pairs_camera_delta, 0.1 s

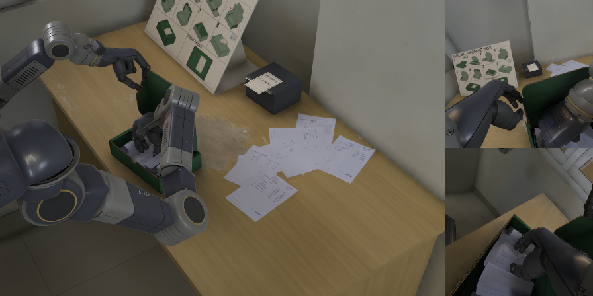R -187 7 1547, 1 74 67, -75 -44 50, 29, tips 15 26 125, 24 70 126, 6 70 126, -10 40 66, -21 39 60. L -205 -157 1510, 42 76 49, -63 63 -45, 8, tips 12 -41 121, 22 -67 125, 3 -62 124, -10 -43 56, -22 -42 51. Base. Camera 1060, 0 -74 -67

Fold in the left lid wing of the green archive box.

R: position x=-2 y=+6 z=+4 rotation rx=-0.6 ry=+0.1 rz=-0.3 grip=+7 thumb thumb_x=+1 thumb_y=-2 thumb_z=+0 index index_x=+1 index_y=+6 index_z=+0 middle middle_x=+0 middle_y=+5 middle_z=+1 ring ring_x=-1 ring_y=+0 ring_z=+0 little little_x=+0 little_y=+0 little_z=+0 | L: position x=-25 y=-24 z=+3 rotation rx=+0.0 ry=+0.1 rz=+0.0 grip=+18 thumb thumb_x=+3 thumb_y=+16 thumb_z=+3 index index_x=+1 index_y=-6 index_z=+0 middle middle_x=+2 middle_y=-6 middle_z=+1 ring ring_x=+0 ring_y=+3 ring_z=+5 little little_x=+0 little_y=+2 little_z=+5 | base forward=+0 left=+0 turn_left=+0.0
